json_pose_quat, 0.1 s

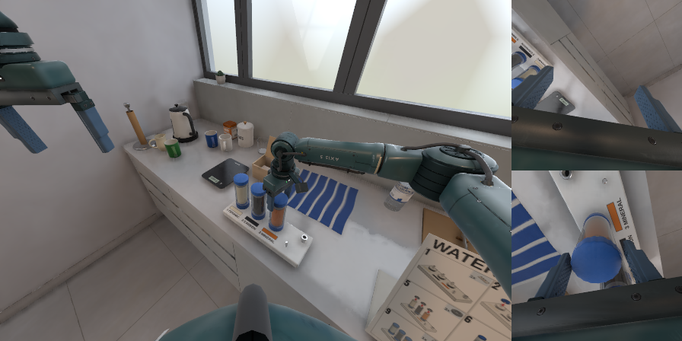R 498 -83 170, 0 -1 -100, -65 76 -1, 69. L 380 316 453, 0 0 -100, 0 100 0, 110. Base. Camera 116 -1 600, 79 -1 -62, -1 -100 0
{"right": {"position": [0.498, -0.083, 0.170], "rotation": [0.001, -0.344, 0.939, -0.004], "gripper": 0.069}, "left": {"position": [0.380, 0.316, 0.453], "rotation": [0.000, 0.000, 1.000, 0.000], "gripper": 0.110}, "base": [0.000, 0.000, 0.000]}

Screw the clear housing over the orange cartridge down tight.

{"right": {"position": [0.498, -0.084, 0.170], "gripper": 0.046}, "left": {"position": [0.380, 0.316, 0.454]}}
